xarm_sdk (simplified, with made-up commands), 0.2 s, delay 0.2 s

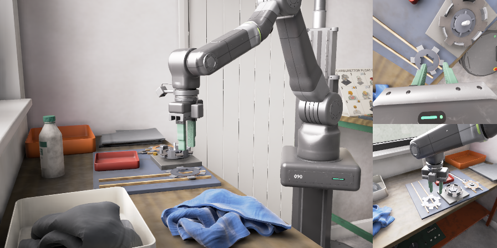R 488 -381 91, 0 0 -100, -96 27 0, 38. Camera 1455 -118 312, -95 -26 -16, -26 97 -1
arm.set_servo_cartesian([488.0, -381.1, 91.3, 179.9, 0.0, -105.9])
arm.set_gripper_position(293)

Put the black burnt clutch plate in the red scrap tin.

arm.set_servo_cartesian([414.0, -385.9, 92.2, 180.0, -0.1, -91.2])
arm.set_gripper_position(231)
